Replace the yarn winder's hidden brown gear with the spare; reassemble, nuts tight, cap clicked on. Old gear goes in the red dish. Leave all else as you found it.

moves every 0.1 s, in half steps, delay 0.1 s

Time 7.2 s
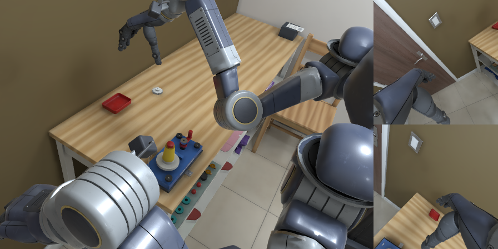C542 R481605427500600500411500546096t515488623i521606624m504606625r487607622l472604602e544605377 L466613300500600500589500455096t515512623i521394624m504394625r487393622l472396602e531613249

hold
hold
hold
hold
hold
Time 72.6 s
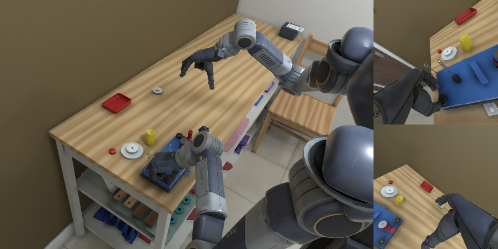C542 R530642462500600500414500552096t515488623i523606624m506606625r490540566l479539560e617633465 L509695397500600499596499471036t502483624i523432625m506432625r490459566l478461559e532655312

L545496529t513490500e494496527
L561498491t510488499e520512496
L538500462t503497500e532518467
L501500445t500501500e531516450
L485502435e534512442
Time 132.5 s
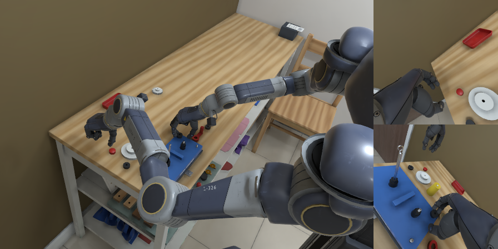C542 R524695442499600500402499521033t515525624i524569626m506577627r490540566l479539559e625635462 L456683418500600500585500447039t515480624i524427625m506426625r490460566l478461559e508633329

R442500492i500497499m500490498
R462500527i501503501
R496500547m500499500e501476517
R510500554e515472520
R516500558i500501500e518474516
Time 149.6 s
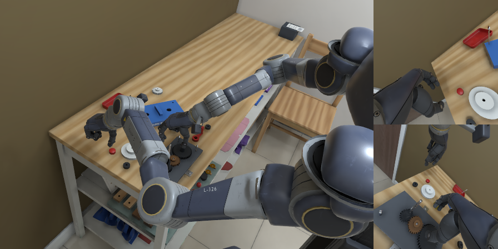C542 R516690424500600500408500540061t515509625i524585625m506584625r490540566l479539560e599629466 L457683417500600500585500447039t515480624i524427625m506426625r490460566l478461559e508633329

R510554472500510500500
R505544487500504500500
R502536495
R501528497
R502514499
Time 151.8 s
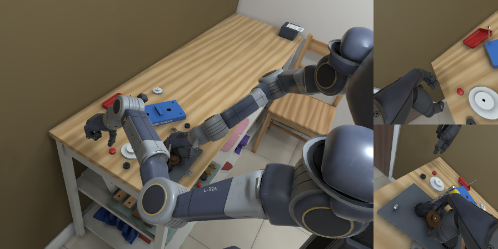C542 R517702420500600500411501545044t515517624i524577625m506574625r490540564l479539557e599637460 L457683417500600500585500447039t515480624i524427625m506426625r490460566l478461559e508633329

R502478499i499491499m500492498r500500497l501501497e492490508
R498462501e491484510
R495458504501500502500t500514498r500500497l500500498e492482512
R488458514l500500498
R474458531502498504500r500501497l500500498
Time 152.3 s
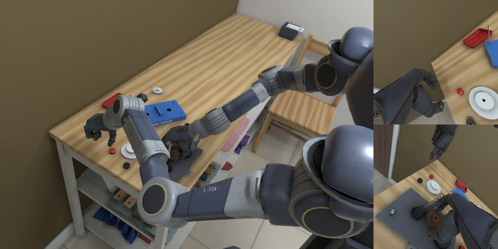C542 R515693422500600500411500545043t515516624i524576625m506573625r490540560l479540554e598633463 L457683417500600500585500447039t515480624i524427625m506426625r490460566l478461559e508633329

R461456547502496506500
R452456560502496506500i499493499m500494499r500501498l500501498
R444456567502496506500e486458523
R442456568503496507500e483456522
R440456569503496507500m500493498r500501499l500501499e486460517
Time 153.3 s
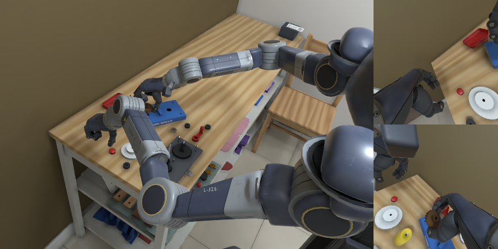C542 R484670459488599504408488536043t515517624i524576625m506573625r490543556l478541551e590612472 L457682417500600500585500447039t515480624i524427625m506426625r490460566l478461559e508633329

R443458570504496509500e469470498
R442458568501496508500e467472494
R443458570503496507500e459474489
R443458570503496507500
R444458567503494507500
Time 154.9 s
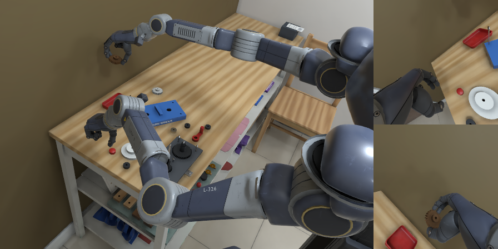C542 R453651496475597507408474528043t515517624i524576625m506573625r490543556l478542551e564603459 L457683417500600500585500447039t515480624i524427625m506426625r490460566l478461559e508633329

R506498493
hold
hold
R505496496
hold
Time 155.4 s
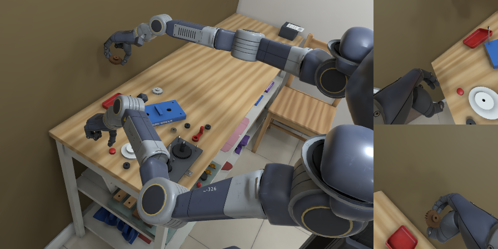C542 R454651495475597507408474528043t515517624i524576625m506573625r490543556l478542551e565603460 L457683417500600500585500447039t515480624i524427625m506426625r490460566l478461559e508633329

R505498496
R505504496
R505510496e493508494 Le495506504
R503514497e493514494 Le495512504
R503516497e493520494 L501496497e493514505
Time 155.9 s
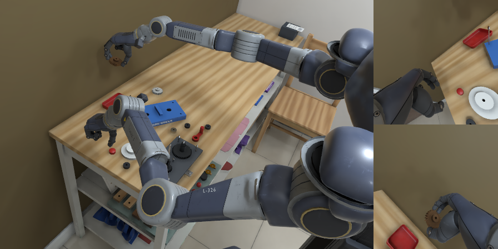C542 R454654496475597507408474528043t515517624i524576625m506573625r490543556l478542551e565605460 L457683417500600500585500447039t515480624i524427625m506426625r490460566l478461559e508634329

R502520495e493524494 Le493514503
R505524496e493528494 Le493518503
R505528496e493532494 Le491520504
R505532496e493536494 Le491522504
R503536497e493538494 Le492522506
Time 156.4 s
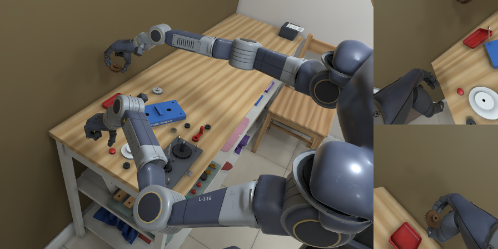C542 R454662495475597507408474528043t515517624i524576625m506573625r490543556l478542551e565613460 L457682417500600500585500447039t515480624i524427625m506426625r490460566l478461559e506640329

R503538497e492538492 Le492522506
R503538497e492540492 Le492520506
R505538496e492540492 Le492520506
R505536496e493536494 Le492520508
R503532497e493534494 Le492520508
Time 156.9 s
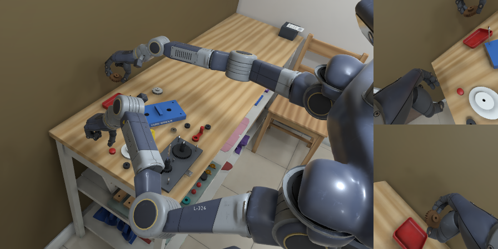C542 R454673495475597507408474528043t515517624i524576625m506573625r490543556l478542551e565624460 L457682417500600500585500447039t515480624i524427625m506426625r490460566l478461559e504647329

R503530497e493536494 Le491520508
R503534497e494538496 Le491518508
R505536496t500515498i500493499e494538496 Le491520508
R505532496e494538496 Le492520508
R503530497e494536496 Le492518508
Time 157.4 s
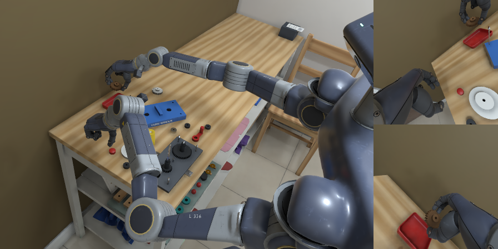C542 R454683495475597507408474528043t514517624i525576625m506573625r490543556l478542551e565634460 L457682417500600500585500447039t515480624i524427625m506426625r490460566l478461559e502653330

R503528497e494534496 Le492518508
R503522497e495532498 Le493516509
R505516496e497524497 L502500499e495512509
R505514496e494518496 Le498508505
R503510497e493512494 L503500497
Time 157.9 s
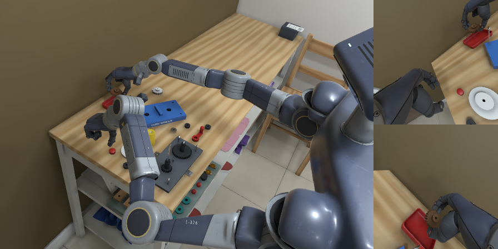C542 R454690495475597507408474528043t514517624i525576625m506573625r490543556l478542551e565642460 L457682418500600500585500447039t515480624i524427625m506426625r490460566l478461559e500657331

Re493508494
Rt502515498
hold
hold
hold
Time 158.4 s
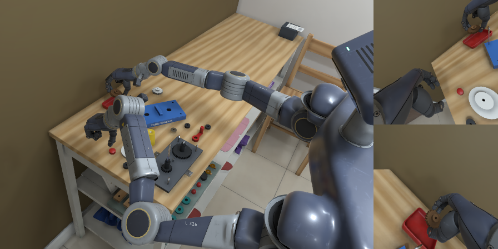C542 R454691495475597507408474528043t514517624i525576625m506573625r490543556l478542551e565643460 L457682417500600500585500447039t515480624i524427625m506426625r490460566l478461559e500658331

R505516496
R507530497502500499500
R506534498
R503528497
R502514495
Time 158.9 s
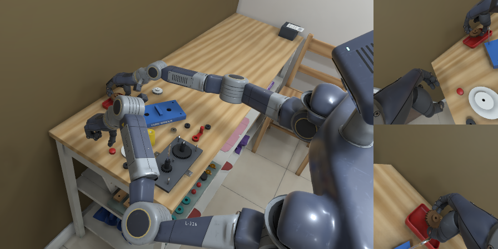C542 R454698495475597508407474528043t514517624i525576625m506573625r490543556l478542551e564646459 L457683417500600500585500447039t515480624i524427625m506426625r490460566l478461559e500658331

hold
Rt503515498i498492499
hold
hold
hold
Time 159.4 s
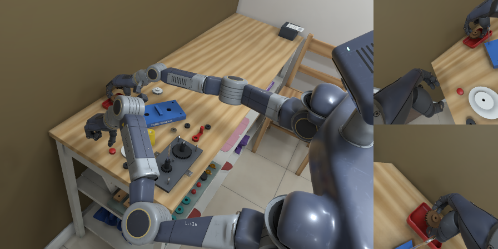C542 R454698495475597508408474528043t516517624i524576625m506573625r490543556l478542551e564646458 L457682417500600500585500447039t515480624i524427625m506426625r490460566l478461559e500658331

hold
hold
Rt500515498
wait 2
Rt500507499i500496499m500496499
Rt501500500i500501500m500499500
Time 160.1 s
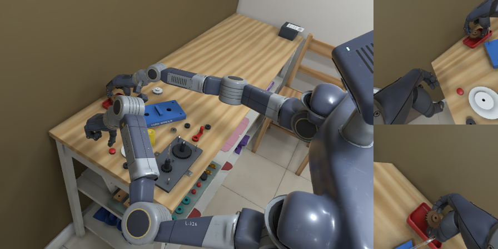C542 R454698495475597508408474528043t515516625i524576625m506573625r490543556l478542551e564646458 L457683417500600500585500447039t515480624i524427625m506426625r490460566l478461559e500658331

Rt501499500i500502500m500502500
Rt501498500i500503500m500503500
Rt500497500i500504500m500504500
Rt500494500i500506500m500508500r500499502l500499501
Rt499496500i500504500r501497503l501498505
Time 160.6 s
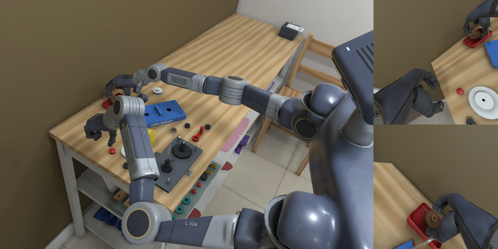C542 R454698495475597508408474528051t516513625i524580625m506577625r490543556l478542551e564646458 L457683417500600500585500447039t515480624i524427625m506426625r490460566l478461559e500658331

Rr500498506l500499504
Rr500499504l501498504
Rr500500503l501499504
R506486499t499499500r500500502l501499504
R512464503499502498500r500500502l500501503
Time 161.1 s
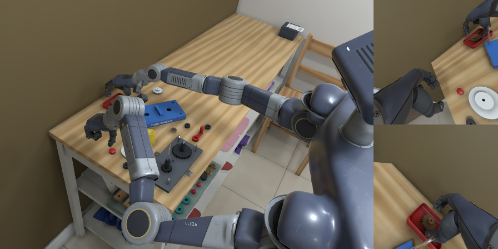C542 R454698495476597508407474528058t515510625i524583625m506583625r490540562l479539557e564646459 L457683417500600500585500447039t515480624i524427625m506426625r490460566l478461559e500658331

R530462520498508496500r500500502l500500502
R558480540494516492500r500500502l500500501
R579498558493522488500r500500502e544484536
R584504564493524488500r500500502
R584504564493526488500
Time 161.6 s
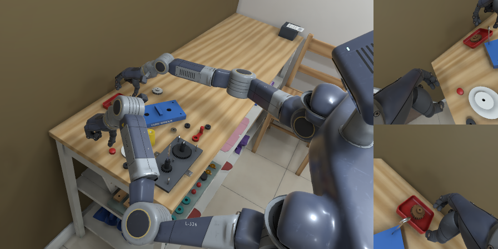C542 R468693506483598507411482541058t515510625i524583625m506583625r490540565l478539560e575641468 L457682417500600500585500447039t515480624i524427625m506426625r490460566l478461559e500658331

R581504563492526486500
R581502563492524486500
R580504561492524486500e522486510
R570508553495520487500
R551514539497514493500
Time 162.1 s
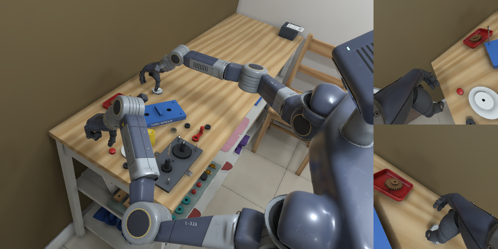C542 R491695524497600501422497562058t515510625i524583625m506583625r490540566l478539560e584639473 L457682417500600500585500447039t515480624i524427625m506426625r490460566l478461559e500657331

R530516520498510496500
R513508505
hold
hold
hold
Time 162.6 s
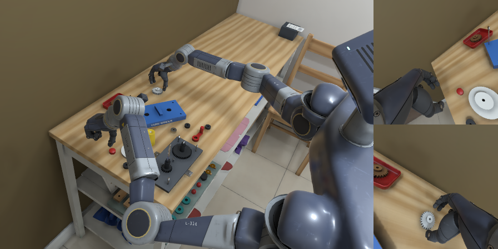C542 R496698529500600500426500567058t515510625i524583625m506583625r490540566l478539560e585640473 L457683417500600500585500447039t515480624i524427625m506426625r490460566l478461559e500658331

hold
hold
R498496496
hold
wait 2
R503514497t500499500i500502500m500502500
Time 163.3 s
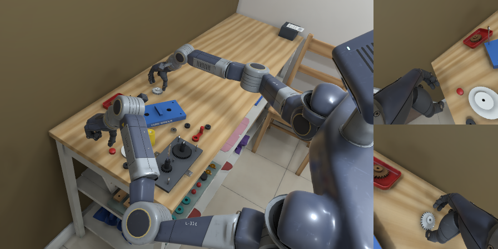C542 R496698529500600500426500567058t515510625i524583625m506583625r490540566l478539560e584640473 L457683417500600500585500447039t515480624i524427625m506426625r490460566l478461559e500658331

R503528497
R502532495499500498500
R500526496
R500514496
hold
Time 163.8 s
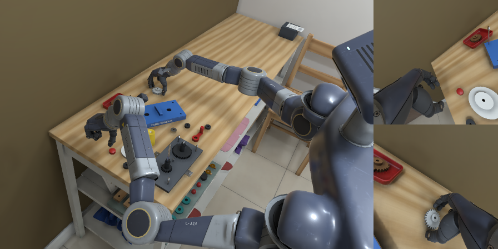C542 R496705528500600500426501567061t515509625i524585625m506585625r490540566l478539560e582643471 L457683417500600500585500447039t515480624i524427625m506426625r490460566l478461559e500657331

hold
Rt500504500i500495500m500495500
hold
Rt500504500i500495500
Rt500504500i499495500m500495500
Ri499495500m500495500
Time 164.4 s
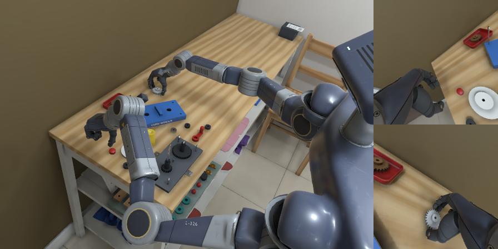C542 R496705528500600500426500567054t515513625i524581625m506580625r490540566l478539560e583643471 L457683417500600500585500447039t515480624i524427625m506426625r490460566l478461559e500658331

Rt500504500i500495500m500495500
Rt500504500i500495500m500499500
Rt500499500i500495500m500501500
Ri500495500
Rt500505499i500498499m500497499
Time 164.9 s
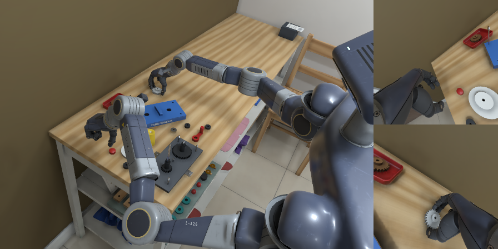C542 R496705528500600500426500567049t515513625i524577626m506578625r490540566l478539560e583643471 L457683417500600500585500447039t515480624i524427625m506426625r490460566l478461559e500658331

Rt501512498i499496499m500494499r500500497l501501498
Rt501517498i499494499m500492499
R503490497t501515498i499493499r500500497l501500497
R501476497i499491499r500500497l501500497
R499472498m500492498r500500497
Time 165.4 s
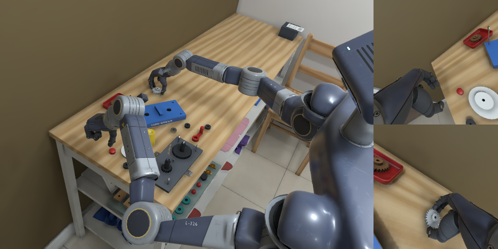C542 R496703529501600500426501567045t515516624i524577625m506576625r490540562l479539556e583642472 L457683417500600500585500447039t515480624i524427625m506426625r490460566l478461559e500658331

R500482496r500500497l500500498
Ri499492499r500500497l500500498
hold
Rr500501497l500501498
R501496497
R501492497 L501500497
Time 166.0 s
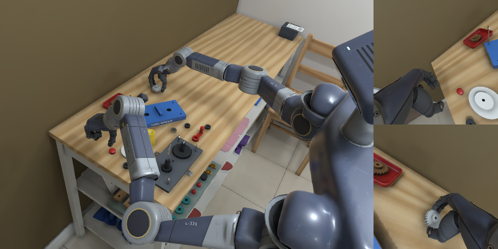C542 R496701528501600500426501567045t515516624i524576625m506576625r490540558l479540553e583641472 L457683417500600500585500447039t515480624i524427625m506426625r490460566l478461559e500658331

R502486495r499501499l500501499e493486499 Le503492501
R502482495e495480498
R503478497e492480497 Le504488500
R503476497r500502499l500501499e492478497 Le504488500
R501470497e492472497 Le506484499
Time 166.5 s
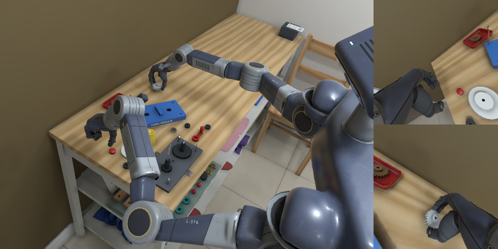C542 R496697528501600500426501567045t515516624i524576625m506576625r490541557l478541552e583636472 L457683417500600500585500447039t515480624i524427625m506426625r490460566l478461559e501655331

R501466497e492470497 Le506482499
R502462495e492466497 L501500497500500500500e506478499
R502460495e494464496 Le508478499
R503458497e492464497 Le508478499
R503458497e492464497 Le508478499
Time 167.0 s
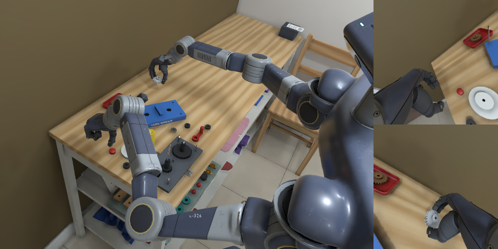C542 R495688528501600500426501567045t515516624i524576625m506576625r490543556l478542551e583626472 L457683417500600500585500447039t515480624i524427625m506426625r490460566l478461559e503650330

R503456497e494462496 Le509476501
R500454496e492460497 Le509474501
R502456495e492460497 Le509474501
R502456495e492460497 Le509474501
R503458497e492460497 Le509472501
